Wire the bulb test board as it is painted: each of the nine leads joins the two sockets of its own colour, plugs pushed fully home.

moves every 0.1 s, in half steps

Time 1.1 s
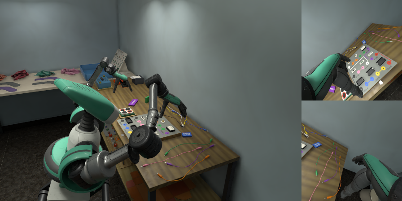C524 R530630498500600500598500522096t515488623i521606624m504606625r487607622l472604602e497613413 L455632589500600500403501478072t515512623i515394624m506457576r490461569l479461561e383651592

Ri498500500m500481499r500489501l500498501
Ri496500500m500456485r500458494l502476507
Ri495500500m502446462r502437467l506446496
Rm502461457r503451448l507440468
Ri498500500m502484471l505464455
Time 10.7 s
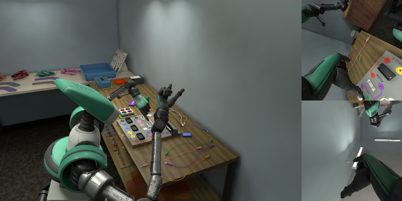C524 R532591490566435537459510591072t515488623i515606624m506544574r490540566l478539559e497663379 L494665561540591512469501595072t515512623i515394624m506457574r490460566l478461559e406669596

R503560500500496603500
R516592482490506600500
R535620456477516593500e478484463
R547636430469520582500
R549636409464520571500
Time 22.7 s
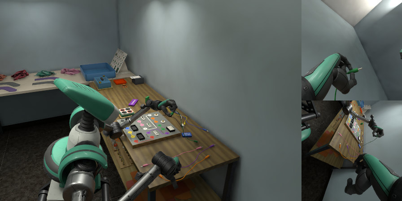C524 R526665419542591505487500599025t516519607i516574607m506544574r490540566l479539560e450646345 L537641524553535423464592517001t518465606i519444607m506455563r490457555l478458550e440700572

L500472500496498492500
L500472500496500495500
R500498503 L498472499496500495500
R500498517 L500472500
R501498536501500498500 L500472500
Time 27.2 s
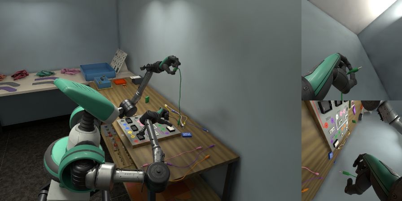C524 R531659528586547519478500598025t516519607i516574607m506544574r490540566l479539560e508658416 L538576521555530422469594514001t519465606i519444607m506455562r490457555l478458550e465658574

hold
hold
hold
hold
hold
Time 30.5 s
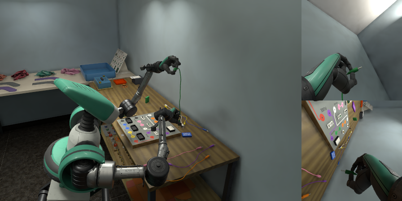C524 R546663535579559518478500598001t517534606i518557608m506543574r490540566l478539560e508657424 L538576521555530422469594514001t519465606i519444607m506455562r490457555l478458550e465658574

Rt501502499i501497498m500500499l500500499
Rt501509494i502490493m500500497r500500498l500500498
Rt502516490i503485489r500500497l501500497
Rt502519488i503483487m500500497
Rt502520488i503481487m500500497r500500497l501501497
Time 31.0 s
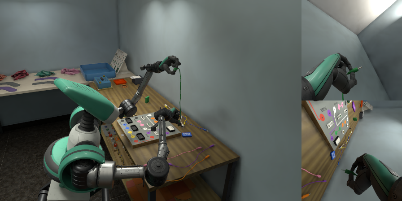C524 R547663535579559518478500598001t518534607i519556608m506543571r491540563l479539557e508657424 L538576521555530422469594514001t519465606i519444607m506455562r490457555l478458550e465658574

Ri504481487m500500497r500500497
Rm500500497l500500498
Rm500500497r500500497l500500498
hold
Rm500500497r499501497l500501498
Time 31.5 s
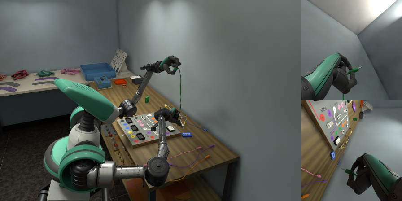C524 R546663535579559518478500598000t518534607i519555609m506544567r491540559l479540554e508657424 L538576521555530422469594514001t519465606i519444607m506455562r490457555l478458550e465658574

B502506507
B505519522
Rm500501498r500501499l500501498 B508536539
B509547552
B510551555
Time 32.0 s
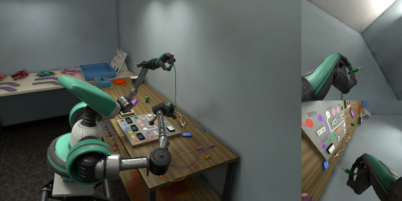C524 R540663561577559526469499595000t518535607i519555609m506544563r490541557l478542551e512657446 L532576545562530428468594512001t519465606i519444607m506455562r490457555l478458550e454658592

Rr500501499 B509545550
B507531535
B503513517
Lt499493497m500500501
hold
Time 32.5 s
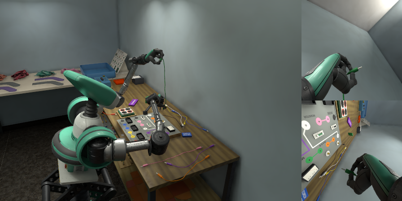C524 R528663590574559533459500591000t518535607i519555609m506545563r490542556l478542551e513657472 L522576574570529435467594508001t519465606i519444607m506455562r490457555l478458550e440658611

hold
hold
hold
hold
hold
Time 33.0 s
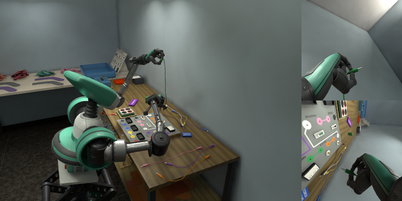C524 R528663589574559533459500591000t518535607i519555609m506545563r490542556l478542551e513657472 L522576574570530435467594508001t518465606i519444607m506455563r490457555l478458550e440658611

hold
hold
hold
R500504500 L499516504502500501500
R500508500500502500500 L498534506504500505500
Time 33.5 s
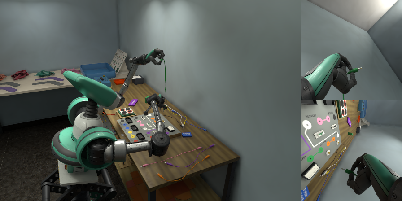C524 R528663589574559533459500591000t518535607i519555609m506545563r490542556l478542551e513657472 L522576573570530435467594508001t518465606i519444607m506455563r490457555l478458550e440659611

R502514501500504500500 L496554515509502512500
R502514501500506500500 L495566524514502515500
R502516501499508502500 L495580534518502519500t502492496i502508495r500500501
R500516500499510502500 L494588538524504521500
R502518501500512500500 L493588542530506520500t502490495i502510494
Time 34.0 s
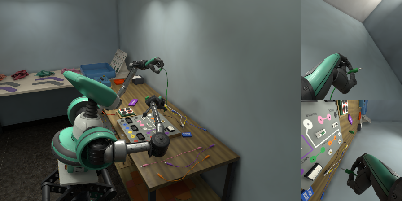C524 R529667589575560528465500594000t518535607i519555609m506545563r490542556l478542551e512659473 L521596580564547439455587521001t518465606i519444607m506455563r490457556l478458550e434664614

R503518500500514500500 L493584542534506518500t502488494i502512493
R503520500499514502500 L494578541535508516500t502486493i503513492
R503522500499514502500 L493574540538508513500t502484491i503514490
R503524502499516502500 L493570540538510509500t502483490i504516489e486488509
R503524502500518503500 L494566538538510506500
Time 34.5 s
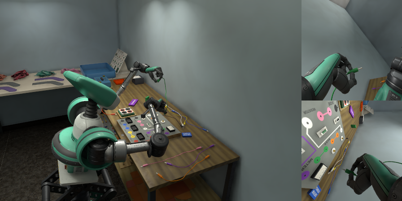C524 R530673589577561518477500597000t518535607i519555609m506545563r490542556l478542551e511661476 L519617591553571454448570549000t518465606i519444607m506455563r490457556l478458550e430663616

R502524501500518503500 L492562537538510503500t502485492i503514491r500500499
R503524500500516500500 L495562534537512500500t502484491i503515490
R504522501500516500500 L495560534537512498500t501488494i502512493m500500499
R503522500499516502500 L495558534535514496500t501490495i502510494
R502524501500518503500 L493554532535514494500t501493497i500507496
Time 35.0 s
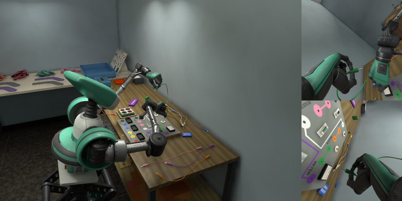C524 R531679589578562507492500600000t518535607i519555609m506545563r490542556l478542551e509663480 L518634601550583474455550574001t518465606i522444607m506455562r490457555l478458550e428663617

R502524501500518503500 L492552531533516490500i499508495
R502524501500516500500 L493552530534516488500
R502522501500516500500 L493550530532516487500m500500501
R502524501499516502500 L493548530531518486500
R502524501500516503500 L493548530529518484500
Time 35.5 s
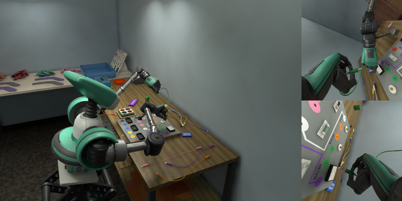C524 R531686588577563495507500600000t518535607i519555609m506545563r490542556l478542551e506666484 L516647610557582491471530591001t518465606i520444607m506455563r490457555l478458550e424667618

R501524498502516501500 L494548528528518483500
R500524500502514501500t501519488i504481485r500501500 L492546527528520483500
R500526500t502520487i504481486 L492544527527520480500
R500528500499504502500 L492542527524520481500e475516504
R503526500e499504502 L492540524522520481500e475514504
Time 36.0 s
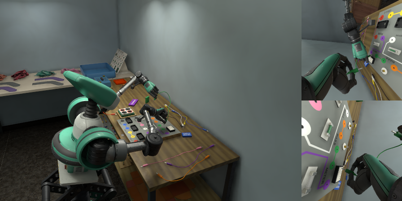C524 R531693588576564488517500599000t518535606i519555609m506545563r490543556l478542551e504669487 L515659618569572498491511599001t518465606i520444607m506455563r490457555l478458550e419671619

R502522501 L492534521518518483500
R500514500 L495526514514514485500
R498512499 L497516510510510490500
L498506506
R501502498 L499502502
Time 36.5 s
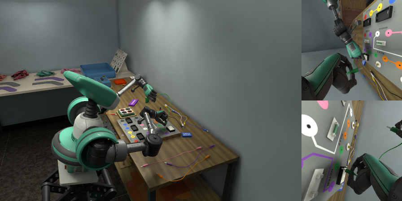C524 R532697588575564487517500599000t518535606i519555609m506545563r490543556l478542551e504670487 L514665621577564498503500600001t518465606i520444607m506455563r490457555l478458550e416674619

hold
L500500500500500500500
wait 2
Lt502492496i500507496
hold
R498498499
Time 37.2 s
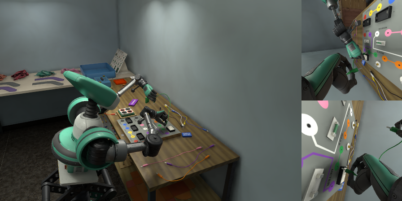C524 R532697588575564487517500599000t518535606i519555609m506545563r490543556l478542551e504670487 L514665622577564498503500600001t519465606i519444607m506455563r490457555l478458550e416674619

hold
hold
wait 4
R497504500
R494510501
R494514501
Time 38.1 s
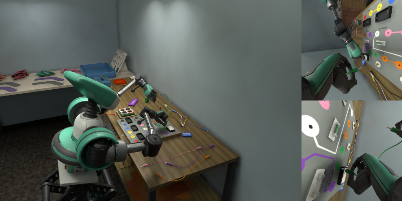C524 R531698588575564487517500599000t518535606i519555609m506545563r490543556l478542551e504670487 L514665622577564498503500600001t519465606i519444607m506455563r490457555l478458550e416674619

R494512501
R497510500
R500510500
R500510500
R498510499
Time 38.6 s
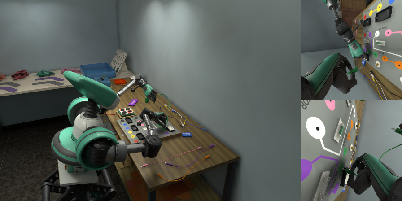C524 R531701588575564487517500599000t518535606i519555609m506545563r490543556l478542551e503672487 L514665622577564498503500600001t519465606i519444607m506455563r490457555l478458550e416674619

hold
hold
hold
hold
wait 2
R494500501
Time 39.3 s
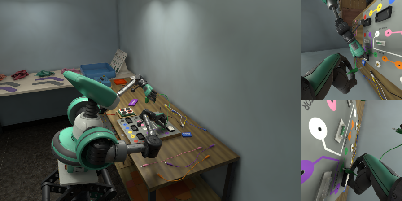C524 R531701588575565487517500599000t518535606i519555609m506545563r490543556l478542551e503672487 L514665622577564498503500600001t519465606i519444607m506455563r490457555l478458550e416674619

R492498501
R488498503
R485500504
R483500502e499492504 L498498499
R483500502e502488504
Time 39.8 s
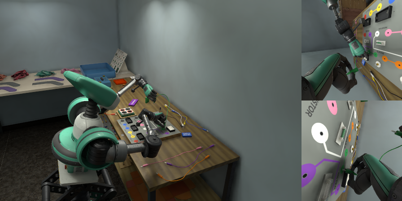C524 R529701589576564487517500599000t517535606i519556609m506545563r490543556l478542551e503672488 L514665621577564498503500600001t519465606i519444607m506455563r490457555l478458550e416674619

R486506502500500500500t504520488i505480485e500492503
R492512501
R494516498
R495520496
R498524496
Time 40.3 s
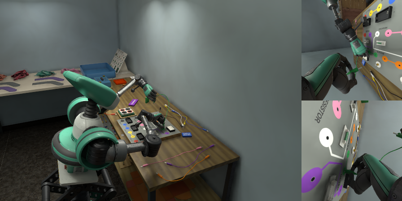C524 R527703589576564487517499599000t517535607i518556610m506545563r490543556l478542551e503671488 L514665621577564498503500600001t519465606i519444607m506455563r490457555l478458550e416674619

R498528496
R499526494
R499530494
R499530494
hold
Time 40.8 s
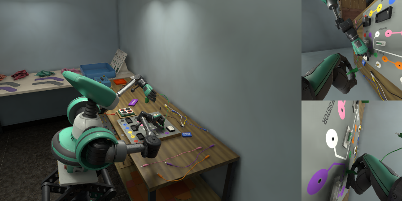C524 R527705589576564488517498599000t514536605i518557610m506545563r490543556l478542551e503673487 L514665621577564498503500600001t519465606i519444607m506455563r490457555l478458550e416674619

hold
hold
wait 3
R501516496t506517491i505480486m500500501l500500501
R501510498t504507497i502491492m500499505r500498504l500500503
R500506500t504496502i500504497m500501507r500497508l501498507
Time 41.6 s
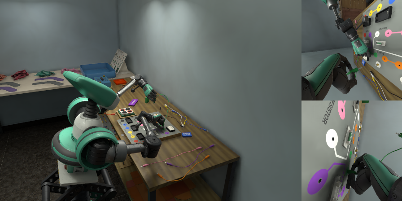C524 R527705589576564487517499599000t515536605i518558609m506544566r490541559l478541553e503673487 L514665621577564498503500600001t519465606i519444607m506455563r490457555l478458550e416674619

R500502500t503492501i499509498m500499510r500499505l500498504
R500496500t502491501i499510499r500500503l500499502
R497490500i499506500r500500502l500500502
R486482502t500498500e504478505
R478468503r500500502e506462509 L501502498
